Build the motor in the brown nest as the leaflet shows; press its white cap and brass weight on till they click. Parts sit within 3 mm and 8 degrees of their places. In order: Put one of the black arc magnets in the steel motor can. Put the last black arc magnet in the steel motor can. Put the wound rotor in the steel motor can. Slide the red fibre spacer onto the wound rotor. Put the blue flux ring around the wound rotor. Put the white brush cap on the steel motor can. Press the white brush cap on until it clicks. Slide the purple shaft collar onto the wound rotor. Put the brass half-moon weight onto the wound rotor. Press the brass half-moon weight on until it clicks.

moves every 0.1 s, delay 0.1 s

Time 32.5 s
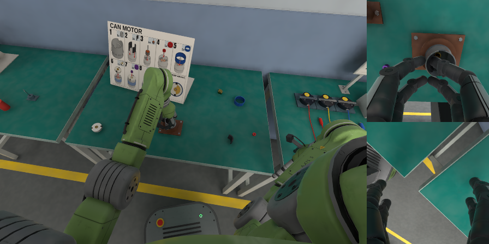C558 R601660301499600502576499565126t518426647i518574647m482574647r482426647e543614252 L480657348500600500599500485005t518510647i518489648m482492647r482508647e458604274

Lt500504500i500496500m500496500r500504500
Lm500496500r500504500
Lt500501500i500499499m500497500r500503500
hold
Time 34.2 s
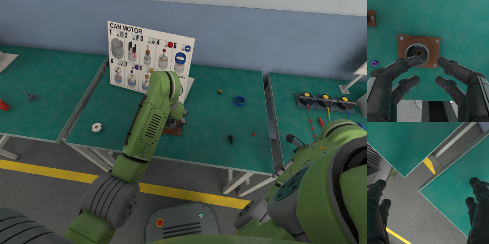C558 R601660301499600502576499565126t518426647i518574647m482574647r482426647e543614252 L492648344507598519599495490026t518521647i518479647m482479647r482521647e458606266

L557499484507495488500
L558500485503495490500
L558502486499494493500
L559502486497494496500
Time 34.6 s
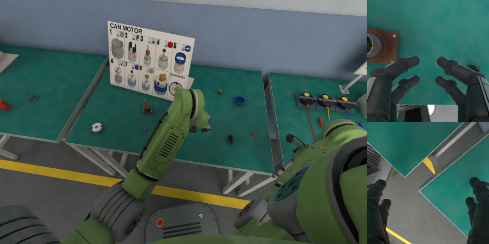C558 R601660301500600502576499565126t518426647i518574647m482574647r482426647e543614252 L516647338518594529598482497026t518521647i518479647m482479647r482521647e461612260

L559504485496494501500
L559505484498493506500
L555507485501492511500
L549509487504492513500
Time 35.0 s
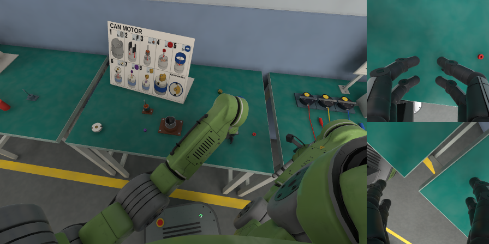C558 R601660301500600502576499565126t518426647i518574647m482574647r482426647e543614252 L540649332511596527599487507026t518521647i518479647m482479647r482521647e474610266

L535509490504495511500
L520508494504497507500
L507505497
Le505510501
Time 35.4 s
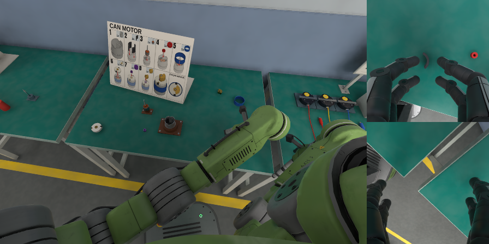C558 R601660301499600502576499565126t518426647i518574647m482574647r482426647e542614252 L552653329495594532599500514026t518521647i518479647m482479647r482521647e489605268

hold
L500499500500500500500
hold
hold
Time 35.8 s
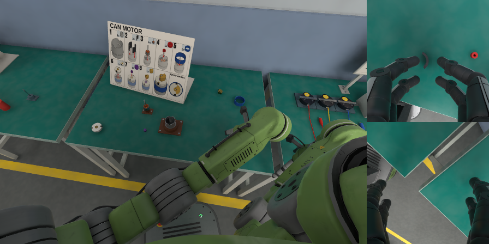C558 R601660301499600502576499565126t518426647i518574647m482574647r482426647e543614252 L553654329495594532599500514026t518521647i518479647m482479647r482521647e491606268

L499506499500496500500
L499513499500492500500
L500517499500491500500
L501516499500493499500
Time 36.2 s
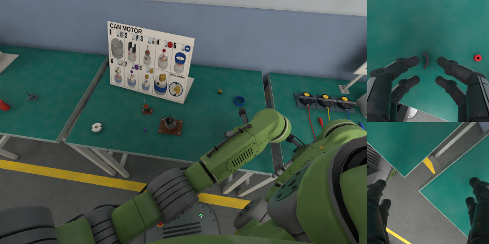C558 R601660301499600502576499565126t518426647i518574647m482574647r482426647e543614252 L553657329493595532598500521026t518521647i518479647m482479647r482521647e492607268

L500515499500496499500
L499512499
L499506499
hold
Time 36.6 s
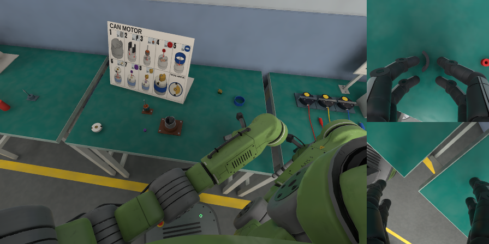C558 R601660301499600502576499565126t518426647i518574647m482574647r482426647e543614252 L553663329492595531597500526026t518521647i518479647m482479647r482521647e492609269

hold
Lt500496500i500503500m500503500r500497500
Lt500494500i500506500m500505500r500495500
Lt500494500m500505500r500495500
Lt500494500i500506500m500505500r500495500
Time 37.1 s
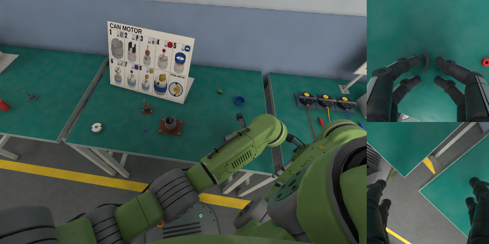C558 R601660301499600502576499565126t518426647i518574647m482574647r482426647e543614252 L553663329492595531597500526019t518517647i518482647m482482647r482518647e492609269

Lt500494500i500506500m500505500r500495500
Lt500494500i500506500m500505500r500495500
Lt500494500i500506500m500505500r500495500
Lt500494500i500506500m500505500r500495500
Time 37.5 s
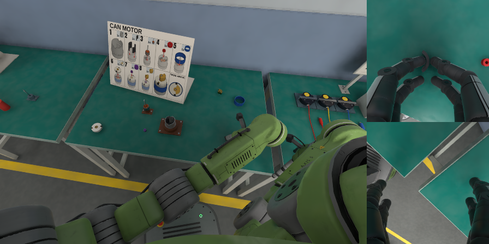C558 R601660301499600502576499565126t518426647i518574647m482574647r482426647e543614252 L553663329492595531597500526005t518510647i518489647m482487647r482513647e492609269

Lt500497500i500506500m500505500r500495500
L499500499t500499499i500501499m500506500r500494500
Lt500496498i500505498m500502499r500498499
Lt500492497i500509496m500505497r500495497
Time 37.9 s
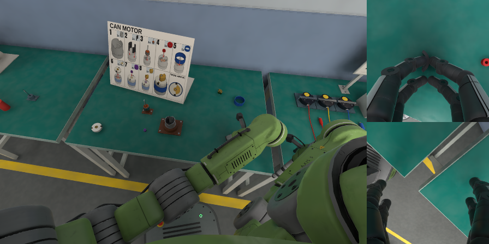C558 R601660301499600502576499565126t518426647i518574647m482574647r482426647e543614252 L553663329492595531597500526002t518508648i518491648m482493647r482507647e492609269

Lt500489496i500514494m500510495r500490495
L499499499t500488495i500517493m500512494r500488494
L499495499
L499490499
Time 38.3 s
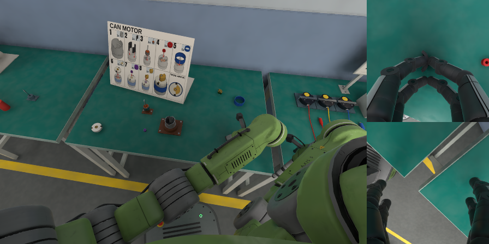C558 R601660301499600502576499565126t518426647i518574647m482574647r482426647e543614252 L553663329492595531597500526000t518506647i518491647m482494646r482506646e492609268

Re500499500 L496483500e500498500
L491479501500501500500
L479475504500504500500
L466472507500506501500
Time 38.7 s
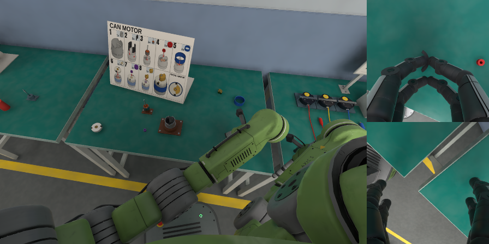C558 R601659301499600502576499565126t518426647i518574647m482574647r482426647e543614252 L550656329493595532597499525000t518507647i518491648m482494645r482506645e491608268

L454474510500508501500
L449479512500509501500
L446484513500510501500
L445487513500510501500
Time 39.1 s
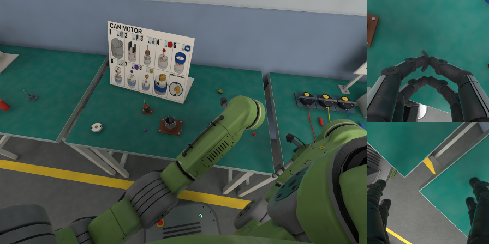C558 R601659301499600502576499565126t518426647i518574647m482574647r482426647e543614252 L533646334497594533599499513000t518507647i518491648m482494645r482506645e480608266

L444490513500510501500
L444492513500510501500
L444495513500510501500
L444497513500510501500
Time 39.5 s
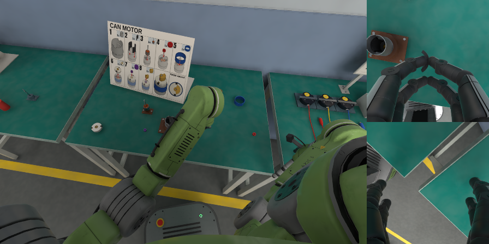C558 R601660301499600502576499565126t518426647i518574647m482574647r482426647e543614252 L510642340502594533600499498000t518507647i518491648m482494645r482506645e466610263

L448500512500510501500
L456502511500508501500
L469505507500505501500
L481507504500503501500
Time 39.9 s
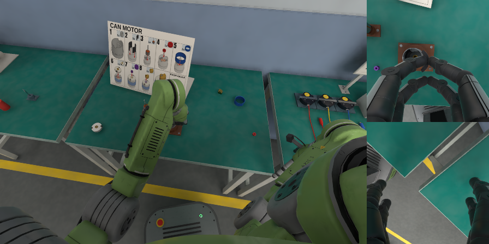C558 R601659301499600502576499565126t518426647i518574647m482574647r482426647e543614252 L491643346505594532599499485000t518506647i518491648m482494645r482506645e457611260

L491505501
hold
hold
hold
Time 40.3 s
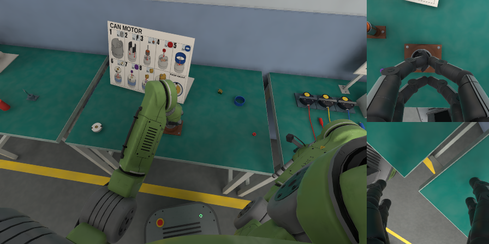C558 R601659301499600502576499565126t518426647i518574647m482574647r482426647e543614252 L488645346505595532599500483000t518506647i518491648m482494645r482506645e456612260

L498504499500500496500t500491496i500514493m500508496r500492496
L498509499499500493500t500493497i500512495m500506498r500494498
L498512499499500492500t500494497i500510495m500504498r500496498
L500511499499500493500i500509496m500503499r500497499
